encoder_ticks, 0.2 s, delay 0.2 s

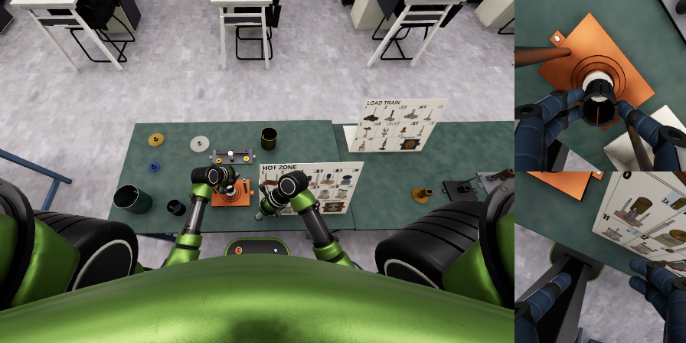R joints -26 -20 123 41 -104 94, 264 -51 181, 0 0 -100, 54 -84 0, 68, tips 0 -43 145, 12 42 146, -12 41 146. L joints -8 -16 108 27 -62 135, 404 130 108, 0 0 -100, 68 -73 0, 35, tips 0 26 145, 12 -26 146, -12 -25 147. Torso joints 805. Base. Head 0 66. Camera 91 0 968, 41 0 -91, 0 -100 0
1749,1818,3453,2520,863,3115,68,0,-43,145,12,42,146,-12,41,146,1955,1868,3277,2356,1345,3581,35,0,26,145,12,-26,146,-12,-25,147,805,0,0,2048,2047,2797

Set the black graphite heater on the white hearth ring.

1750,1817,3452,2520,866,3116,68,0,-43,145,12,42,146,-12,41,146,1956,1868,3274,2358,1348,3578,19,0,19,143,12,-19,145,-12,-20,145,805,0,0,2048,2047,2797
